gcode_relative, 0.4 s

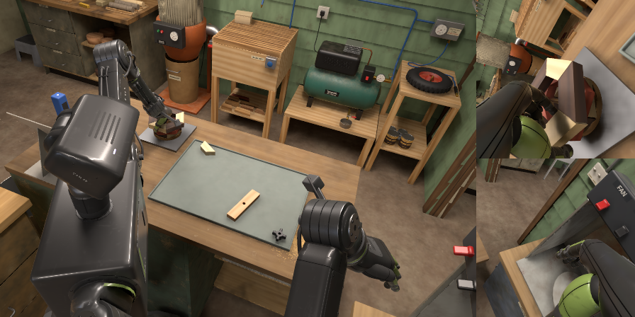R 490 -198 430, 0 0 -100, 100 0 0, 96, tips 15 -12 123, 21 106 124, 4 106 125, -13 107 122, -28 104 102. L 132 746 93, -30 23 -93, -55 -83 -3, 29, tips 15 -16 124, 15 -77 125, 6 -43 69, -10 -40 60, -21 -39 55. Base. Camera 185 -458 991, 18 72 -67, 98 -19 7

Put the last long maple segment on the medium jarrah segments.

T2 G91 G1 X-1.1 Y-0.7 Z1.5 A0.0 B0.0 C0.0 S29.8
T2 M100 (middle) 0.0 -0.9 2.9
T2 M100 (ring) 0.1 -0.6 2.6
T2 M100 (little) -0.5 0.2 1.5
